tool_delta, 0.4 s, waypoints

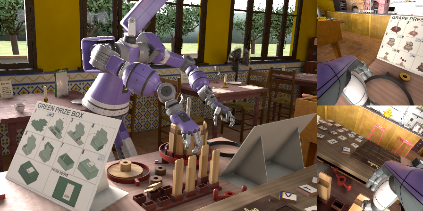R 135 409 1126, 13 99 10, 59 1 -81, 30, tips 15 24 125, 24 69 125, 6 69 125, -9 39 66. L 376 483 1726, -6 82 -57, -100 0 9, 68, tips 15 -5 125, 24 -88 125, 6 -88 125, -10 -41 65. Base. Camera 616, 1 22 98, 100 -3 0

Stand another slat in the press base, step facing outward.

R502504500500500500501t500500500i500500500m500500500r500499500 L499500500500500500501t500500500i500500500m500499500r500500500 B500500500
